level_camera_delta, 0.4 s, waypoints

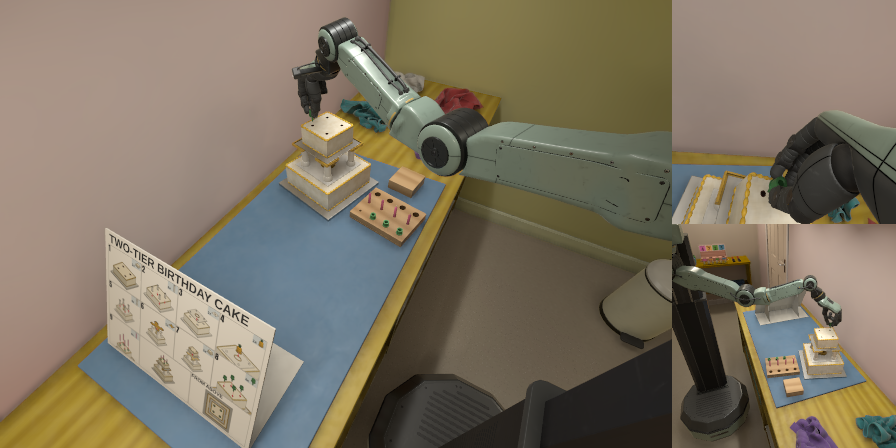R -71 486 864, -2 100 4, -43 -4 90, 8, tips 20 42 148, 31 69 150, 8 68 149, -14 52 67. Base. Camera 790, 0 75 66, 100 1 0

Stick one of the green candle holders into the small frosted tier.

R498512501500500500492t501511497i499494498m500494497r500500500 B500500500
